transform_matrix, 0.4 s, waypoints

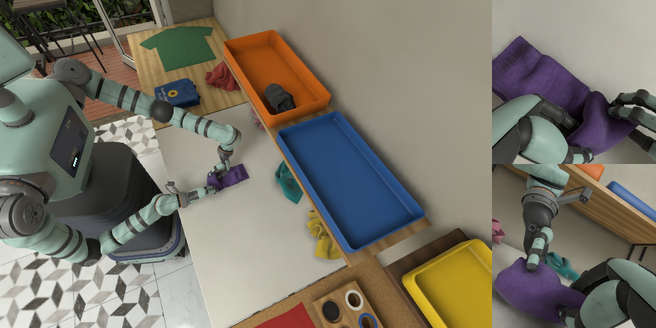R 492 -57 803, 58 39 -72, 80 -9 60, 6, tips 14 33 102, 18 52 104, 3 52 103. L 498 2 817, -80 -36 -47, -53 6 85, 11, tips 13 -27 105, 18 -51 106, 4 -51 106. Base. Camera 586 -464 1696, 6 50 -86, 100 -10 1
right matrix: -0.169 0.798 0.579 0.492 0.916 -0.090 0.391 -0.057 0.364 0.596 -0.716 0.803; gripper: 0.006; thumb: 0.014 0.033 0.102; index: 0.018 0.052 0.104; middle: 0.003 0.052 0.103
left matrix: 0.279 -0.528 -0.802 0.498 -0.930 0.061 -0.364 0.002 0.241 0.847 -0.474 0.817; gripper: 0.011; thumb: 0.013 -0.027 0.105; index: 0.018 -0.051 0.106; middle: 0.004 -0.051 0.106
base: 0.000 0.000 0.000

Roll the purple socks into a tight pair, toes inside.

right matrix: -0.177 0.783 0.596 0.493 0.917 -0.088 0.388 -0.057 0.357 0.615 -0.703 0.802; gripper: 0.000; thumb: 0.015 0.043 0.099; index: 0.017 0.042 0.102; middle: 0.003 0.048 0.103
left matrix: 0.279 -0.531 -0.800 0.499 -0.930 0.060 -0.364 0.002 0.241 0.845 -0.477 0.818; gripper: 0.007; thumb: 0.013 -0.030 0.104; index: 0.018 -0.050 0.105; middle: 0.004 -0.050 0.105
